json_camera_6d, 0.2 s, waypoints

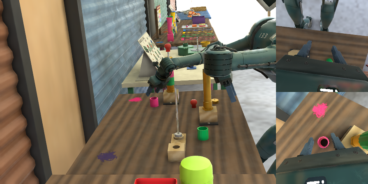R 80 1 1843, -32 65 69, 76 -25 60, 58. L 396 17 1418, 39 90 19, -27 31 -91, 68. Base. Camera 1339, -10 -95 -29
{"right": {"position": [0.080, 0.001, 1.843], "rotation": [-0.561, -0.714, 0.419, 0.763, -0.251, 0.595], "gripper": 0.058}, "left": {"position": [0.396, 0.017, 1.418], "rotation": [0.880, -0.309, -0.360, -0.266, 0.306, -0.914], "gripper": 0.068}, "base": [0.000, 0.000, 0.000]}

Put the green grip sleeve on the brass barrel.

{"right": {"position": [0.080, 0.001, 1.843], "rotation": [-0.561, -0.714, 0.418, 0.763, -0.252, 0.595], "gripper": 0.058}, "left": {"position": [0.367, 0.054, 1.400], "rotation": [0.850, -0.523, -0.062, 0.105, 0.284, -0.953], "gripper": 0.068}, "base": [0.000, 0.000, 0.000]}
